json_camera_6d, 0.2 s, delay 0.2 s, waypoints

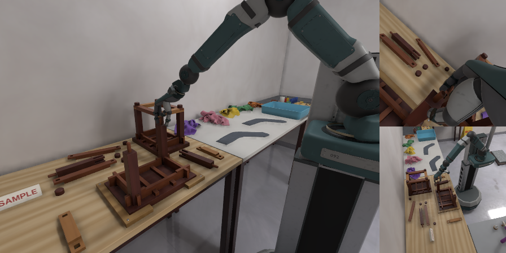R -121 -20 795, -10 97 24, -79 -22 57, 23, tips 15 20 124, 15 73 125, 6 44 74. Base. Camera 1267, 0 -94 -33
{"arm": {"position": [-0.121, -0.020, 0.795], "rotation": [-0.603, 0.133, -0.787, -0.792, -0.217, 0.570], "gripper": 0.023, "thumb": [0.015, 0.020, 0.124], "index": [0.015, 0.073, 0.125], "middle": [0.006, 0.044, 0.074]}, "base": [0.000, 0.000, 0.000]}

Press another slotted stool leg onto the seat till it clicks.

{"arm": {"position": [-0.123, -0.025, 0.791], "rotation": [-0.457, 0.294, -0.840, -0.890, -0.152, 0.431], "gripper": 0.014, "thumb": [0.015, 0.026, 0.124], "index": [0.015, 0.067, 0.125], "middle": [0.006, 0.043, 0.073]}, "base": [0.000, 0.000, 0.000]}
